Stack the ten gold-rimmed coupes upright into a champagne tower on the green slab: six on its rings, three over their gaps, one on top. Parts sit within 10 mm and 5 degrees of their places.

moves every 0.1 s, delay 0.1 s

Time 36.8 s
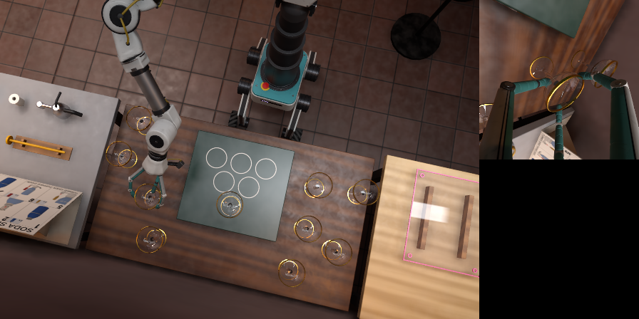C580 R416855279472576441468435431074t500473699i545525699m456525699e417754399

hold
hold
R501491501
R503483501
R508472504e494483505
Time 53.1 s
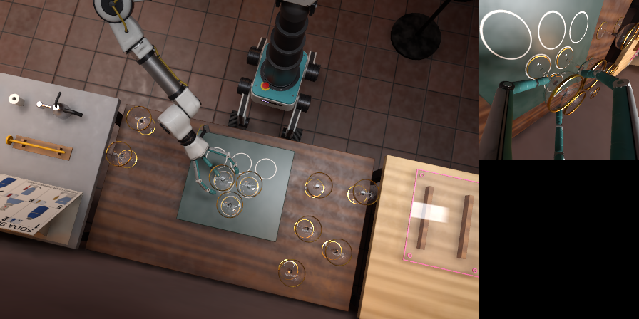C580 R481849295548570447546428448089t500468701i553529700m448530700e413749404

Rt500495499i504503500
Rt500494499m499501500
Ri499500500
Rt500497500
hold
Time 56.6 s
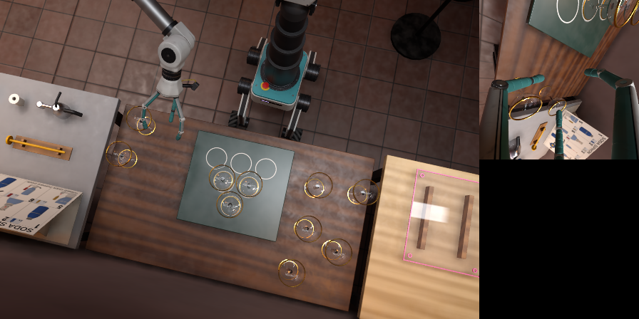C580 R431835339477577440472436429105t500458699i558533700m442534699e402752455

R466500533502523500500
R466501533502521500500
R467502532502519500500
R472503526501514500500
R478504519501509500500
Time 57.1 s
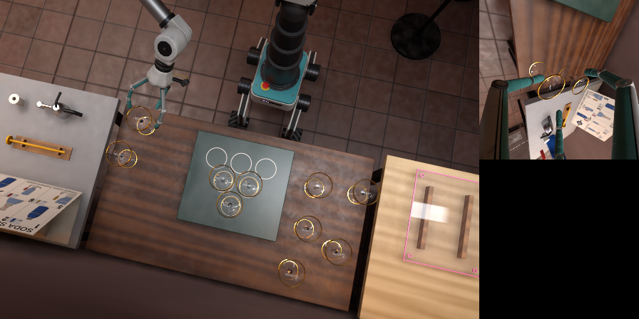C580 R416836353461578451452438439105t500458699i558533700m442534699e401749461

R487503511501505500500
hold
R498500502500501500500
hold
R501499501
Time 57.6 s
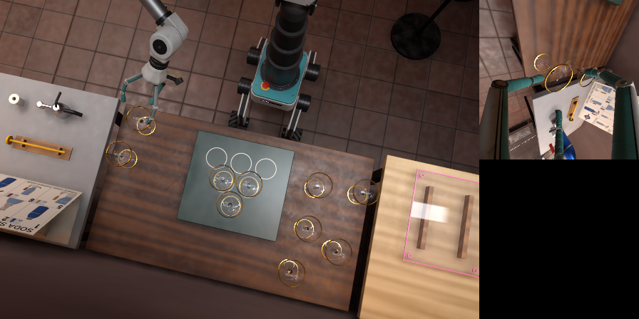C580 R411838356459579454448438441105t500458699i558533700m442534699e402747464

hold
R501502499
R499508497
R496518493
R492528490
R491533489
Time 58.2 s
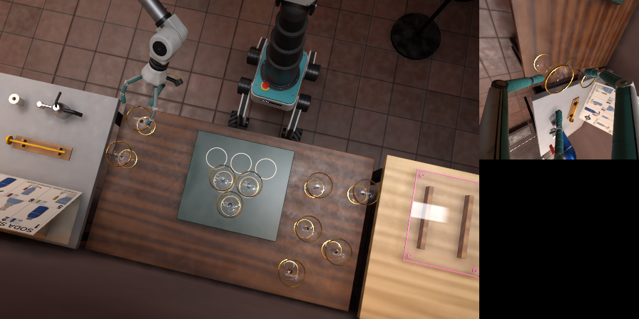C580 R411840356459579454448438441105t500458699i558533700m442534699e402748463

R491533490
R492527491
R494521494
R497514495
hold
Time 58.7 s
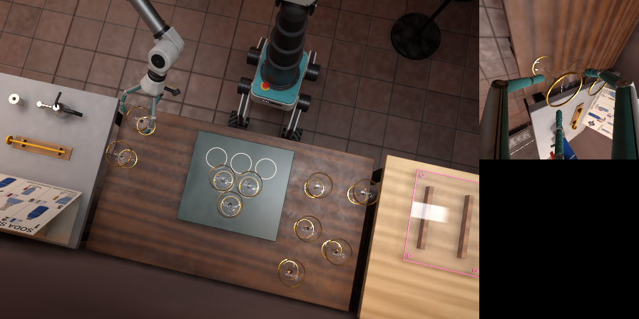C580 R407853351459579454448438441105t500458699i558533700m442534699e402754457

hold
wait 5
R500498500
hold
hold
hold
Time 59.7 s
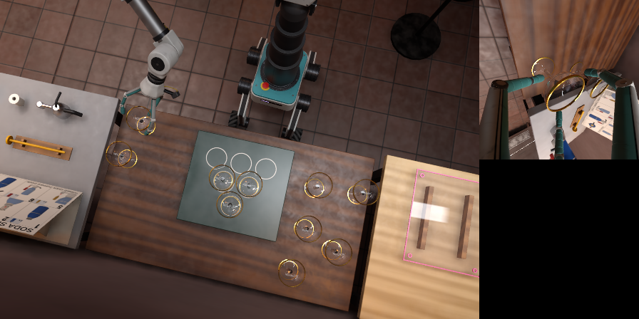C580 R406855350459579454448438441105t500458699i558533700m442534699e402755456

hold
Rt500507500i491495501m509495501
hold
Rt500507500i491495500m509495500
Rt500506500i491495500m509495500
Rt500506500i492496500m508495500
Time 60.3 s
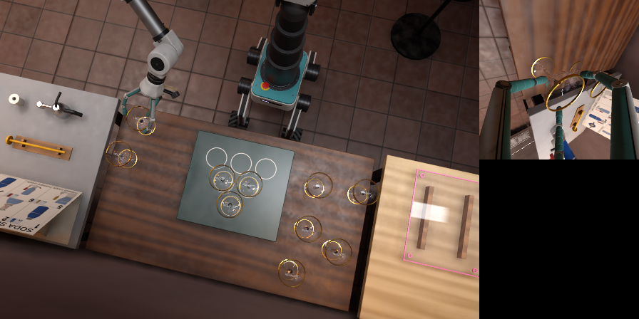C580 R406855350459579454448438441086t500465700i549528700m451528700e402755456

Rt500506500i493496500m507496500
Rt500505500i492496499m505497499
Rt500505500i491495499m507497499
Rt500507499i491496499m508496499
Rt500508499i490496499m510496499
Rt500509498m510497499
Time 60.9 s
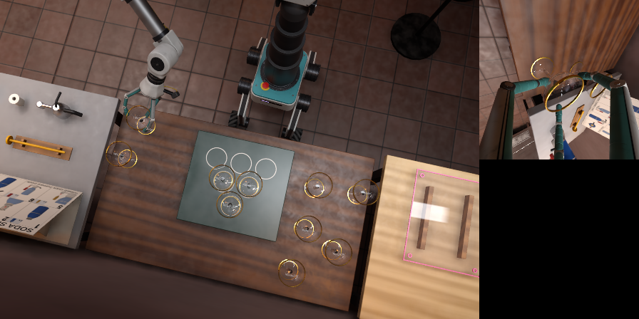C580 R406855350459579454448438441074t500471700i544525700m456525700e402755456

hold
Rt500508498
hold
R502494500
R502488500
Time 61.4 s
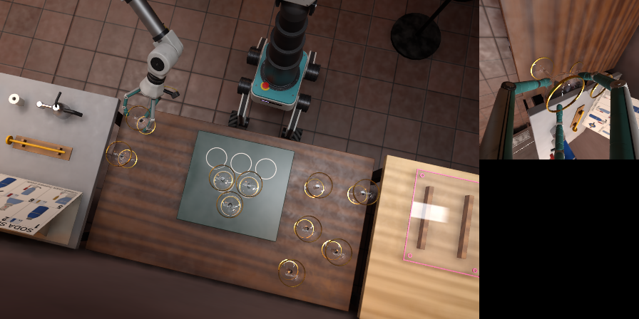C580 R406855350459579454448438441073t500474699i544526700m456526700e402755456

R506479499
R514470497500498500500e498488503
R527465493500496500500
R542465489500494500500
R555469486500492500500
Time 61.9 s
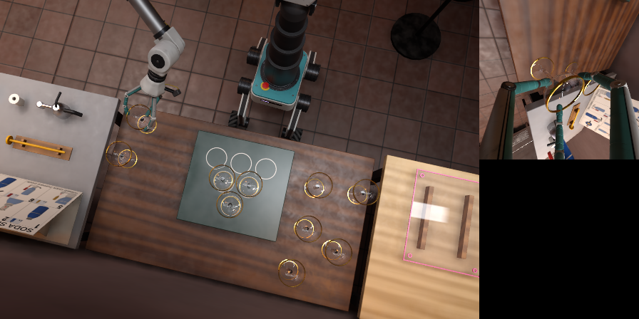C580 R409847349460579453448438441073t500474699i544526700m456526700e402752457

R564475484500490500500
R568480483500488501500
R570486482500486501500e504516467
R571491482500485500500e506517464
R571495481500485500500e508518461
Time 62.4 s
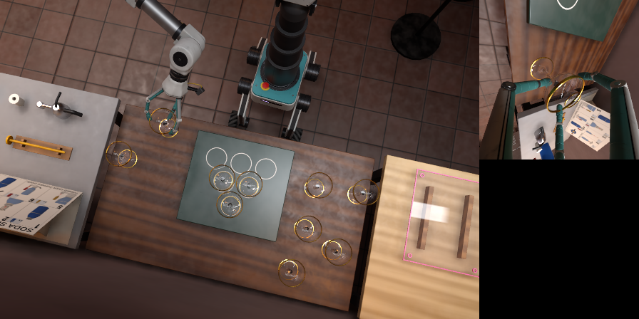C580 R434838342466579448458438434073t500474699i544526700m456526700e402757447

R571498481500485500500e511521459
R571501480500484500500e514522458
R570503479500485500500e517522456
R570504477500485500500e520523455
R569505475500486500500e523521453
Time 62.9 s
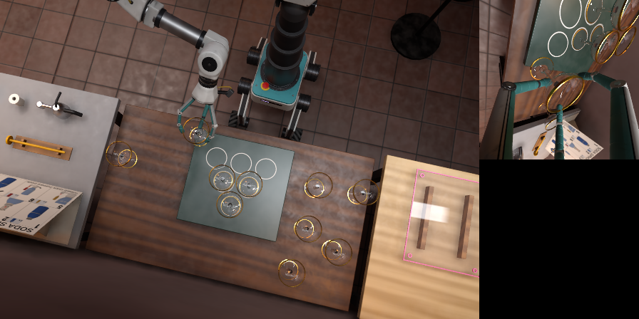C580 R463837334478579442473438426073t500474699i544526700m456526700e408766429

R568506473500487500500e526520452
R563505473500488500500e528517454
R557505473500491500500e527515458
R547505476500493499500e525512466
R536505480499495499500e521508474
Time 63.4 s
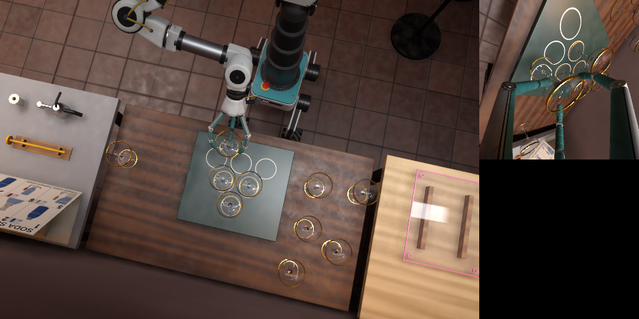C580 R490840323488579440486439422073t500474699i544526700m456526700e419775408

R524503485e514505484
R514502492
R506500497500499500500
hold
hold
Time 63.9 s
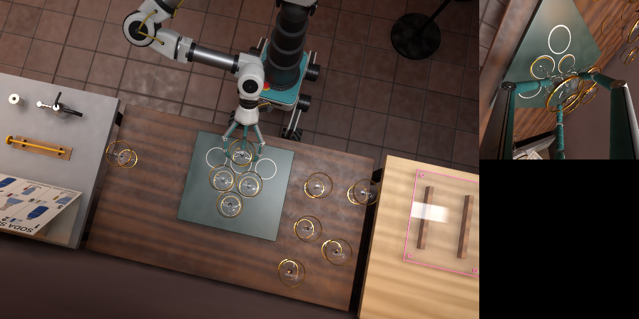C580 R500842317491579439489438422073t500474699i544526700m456526700e425777401

hold
R500503497499500500500
R499507494498500500500
R498511492497500500500
R499512492496500500500
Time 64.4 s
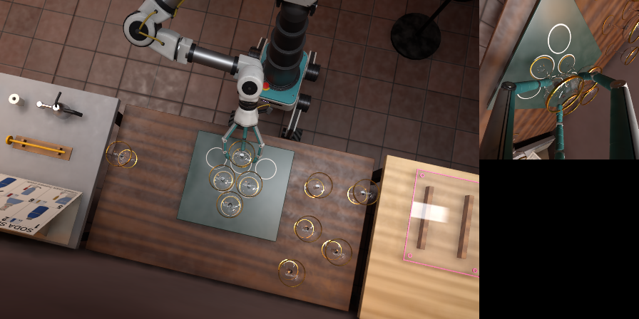C580 R499844315491578438489438423073t500474699i544526700m456526700e425778401

R499511494
R500510496
R500508498
R500506499
R501503500
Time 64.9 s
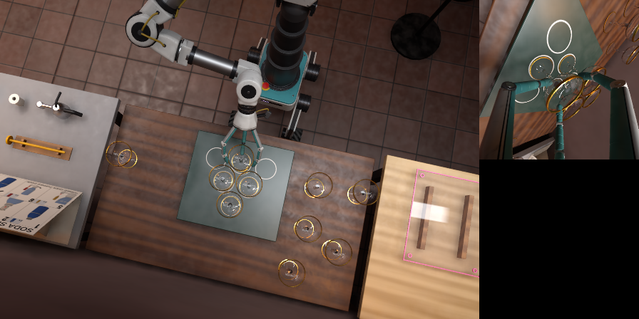C580 R498848313491576436489435424072t500474699i544526700m456526700e426781402

hold
hold
hold
hold
hold
R501499501
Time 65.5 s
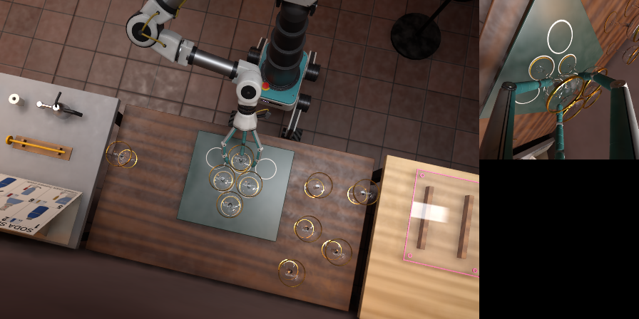C580 R498849313491576436489435425071t500475699i544526700m457526699e426781402

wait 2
Rt500493501i509505500m491505500
R501499500t500492501
Rt500492501i509505500m491505500
Rt500493500i509505499m491505499
Rt500494500i507504500m493503500
Rt500494500
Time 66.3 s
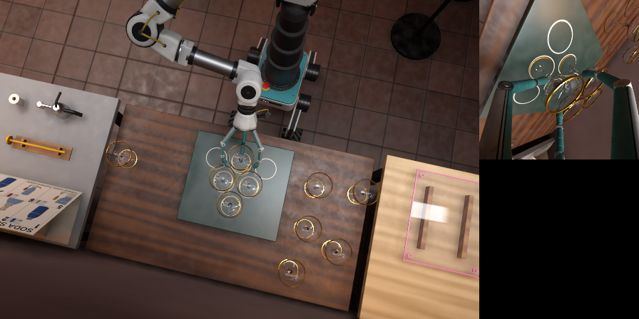C580 R498849313491576436489435425092t500466700i554531700m447532699e426781402

Rt500494499i501501500
hold
hold
Rt500499500
hold
hold
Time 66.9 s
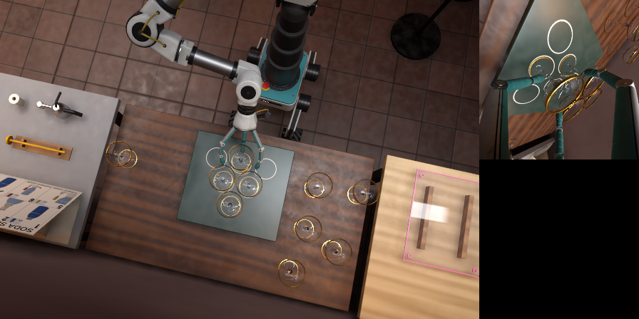C580 R498849313491576436489435425105t500457699i558534699m442534699e426781402

R502493504
R501486507
R499477512e491489504
R494471518500501500500e487486508
R480471525500503500500e478483520
R464475529500505500500e471481534
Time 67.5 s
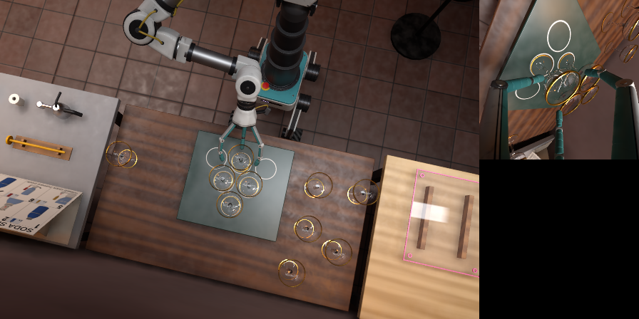C580 R498843316491576436489435425105t500457699i558534699m442534699e424779403

R449481529500507501500e467478544
R440486526500509501500e467476549
R435490520500510501500e470475550
R433492515500511500500e474475549
R432494511500512500500e478475546
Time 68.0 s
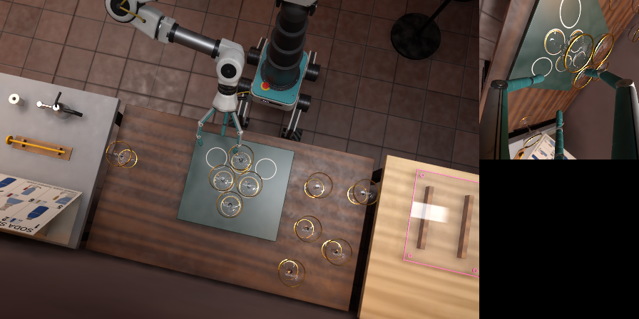C580 R477836326485576437482435426105t500457699i558534699m442534699e412770419

R432495507500513500500e482477542
R431497504500513500500e486477537
R430497501500513500500
R430498499500513500500
R431498497500513501500
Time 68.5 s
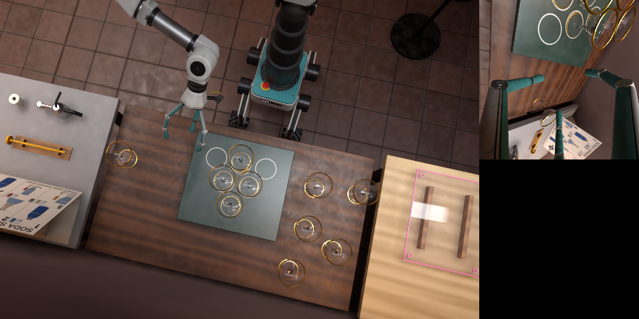C580 R448835329475576441469435430105t500457699i558534699m442534699e405761435

R431499495501512501500
R430499494500512501500
R431499493500511500500e496487513
R432500493500510500500e497489510
R437501493500509500500e497489507
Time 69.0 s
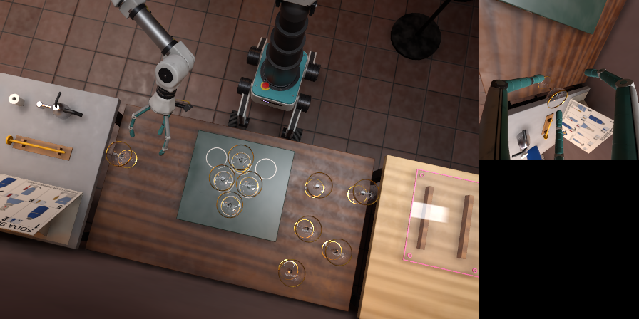C580 R419835327465577446458436436105t500457699i558534699m442534699e402756443

R444502494500507500500e499495504
R456504495e499496504
R468505497500503500500
R481504498
hold
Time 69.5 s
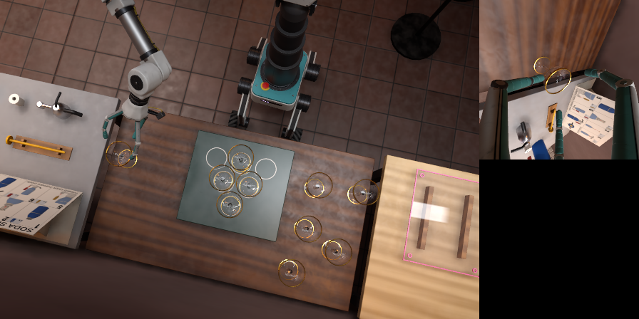C580 R397837324461577450452436440105t500457699i558534699m442534699e402753444

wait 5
R502498501
hold
hold
hold
R500505498
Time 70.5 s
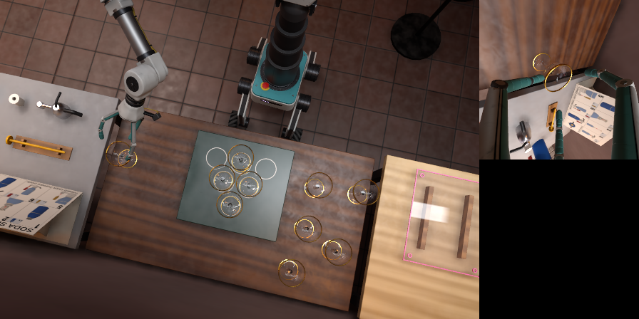C580 R394838324460577450452436440105t500457699i558534699m442534699e402753444

R497512495
R495523492
R492531489
R491533489499500501500
R492530490
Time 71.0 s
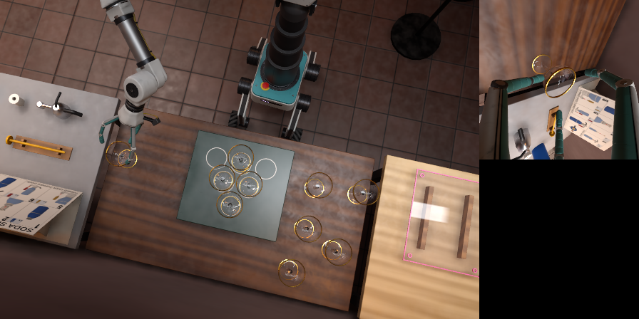C580 R392846321460577450452436440105t500457699i558534699m442534699e403756441

R494524492
R496517494
R498510497500500500500
hold
hold
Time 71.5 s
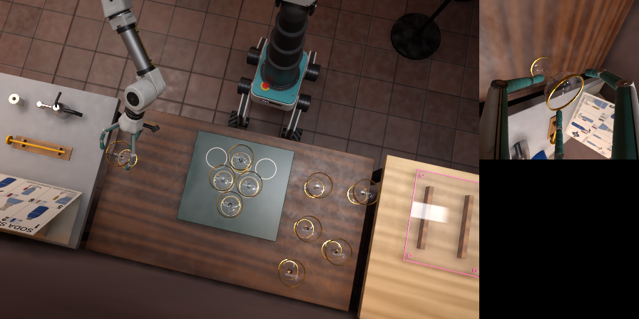C580 R390854318460577450452436440105t500457699i558534699m442534699e404762437

hold
hold
Rt500506501i491494501m509495501
hold
Rt500507500i491494500m509495500
Rt500508500i493496500m508495500
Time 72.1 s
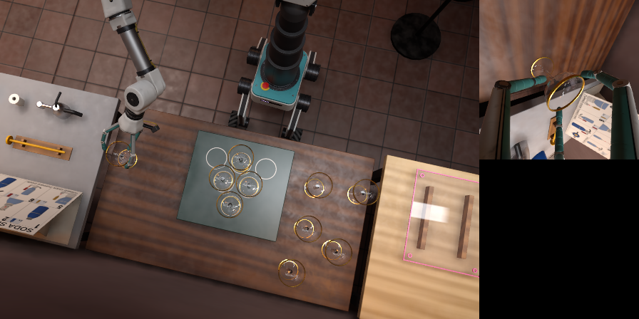C580 R390855318460577450452436440090t500463700i550529700m449529700e405762437

Rt500508500i494497500
Rt500507500i493496500m505497500
Ri492496499m505497499
Ri491495499m506497499
Rt500503499i491496499m507497499
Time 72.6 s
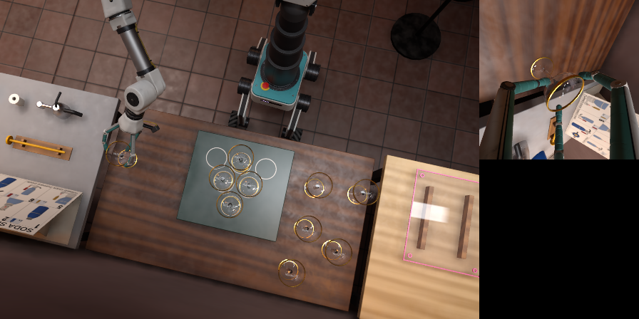C580 R390855318460577450452436440076t500472700i546526700m454525700e405762437

Rt500505499i491496500m510497500
Rt500507498i490496499m511498499
Rt500507498
hold
hold
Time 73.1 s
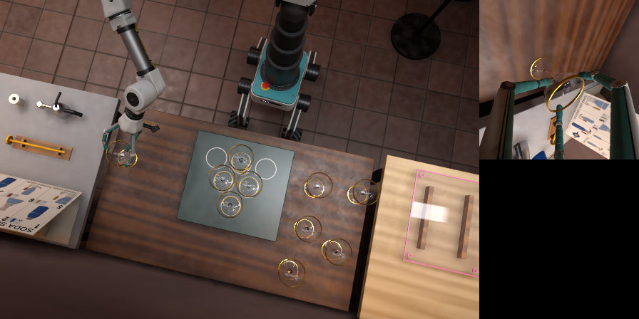C580 R390855318460577450452436440074t500474699i546526700m456526699e405762437

hold
hold
R501497500
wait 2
R501491501
R503483501
R510473502500497500500
R519467502500493500500
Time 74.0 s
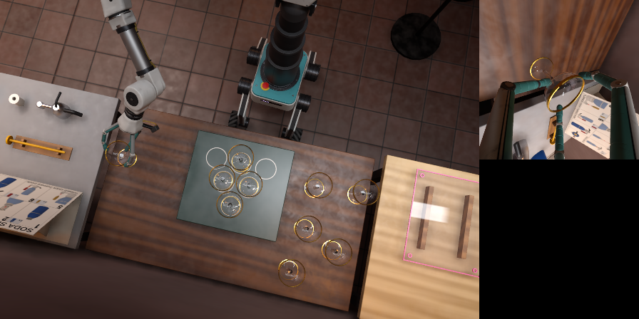C580 R390853318460577450452436440074t500474699i546526700m456527699e404761437

R531464503500486500500e494481516
R539466504500481500500e494480519
R544473504499478500500e495483519
R545480505499477500500
R544487504499476500500
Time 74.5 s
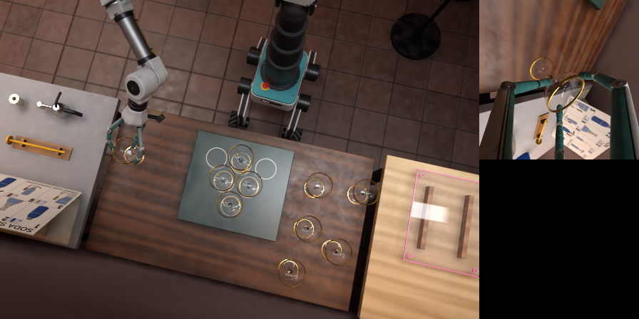C580 R401841318470577443464436432074t500474699i546526700m456527699e402754443

R543492503500476500500
R540495503500475500500
R539497502500475499500
R538499502500475499500
R537500502499476499500
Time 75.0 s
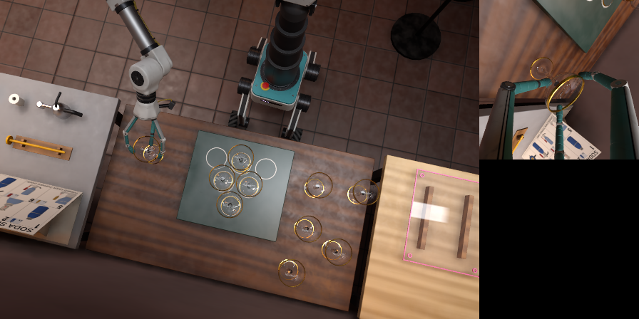C580 R419838319490576436489435425074t500474699i546526700m456527699e401752448

R537501502499476500500
R538502502499476500500
R538502502500476500500
R539502501500476499500
R540502501500476499500e499490487
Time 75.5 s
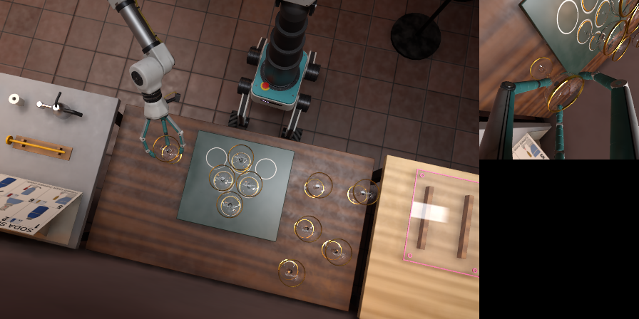C580 R436839320512576436514435425074t500474699i546526700m456527699e401750447

R542502501500475499500
R545502501500475500500
R547502501500476500500
R549502501500478500500
R548502501500481500500
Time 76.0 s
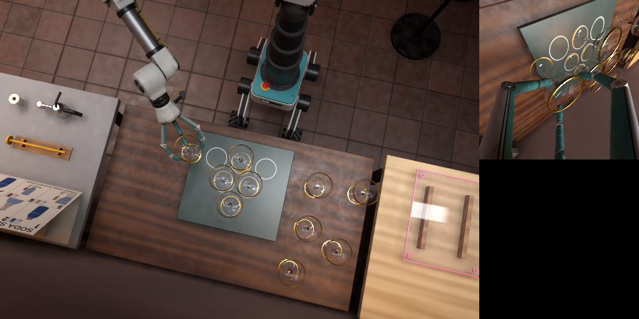C580 R454841320534576444538435434074t500474699i546526700m456527699e401748440

R542503501500485500500
R533503500500490500500
R521502501
hold
R505499501
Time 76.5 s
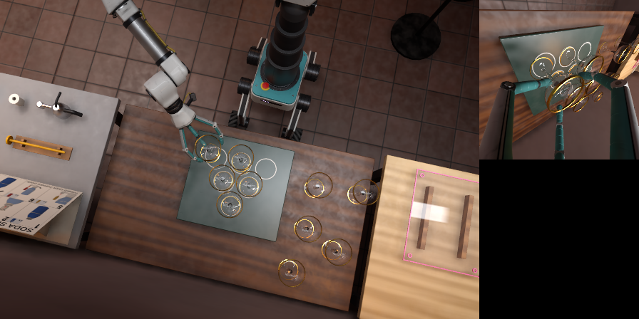C580 R469842321544576452550435443074t500474699i546526700m456527699e403748432

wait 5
R502499501
hold
hold
hold
R505503499
R508506497
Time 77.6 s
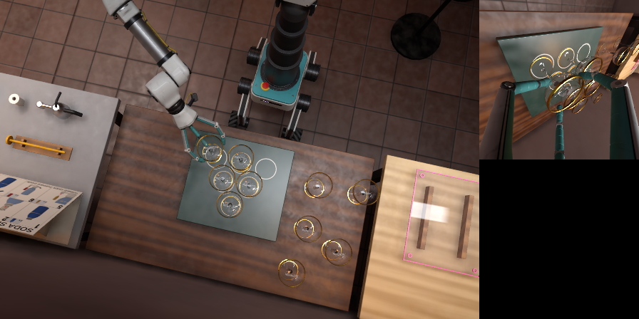C580 R470843321544576452550435443074t500474699i546526700m456527699e403748431

R509510496499500499500
R509511496e503504490
R507510497e503503490
R505509498e502503493
R504507499e502504495
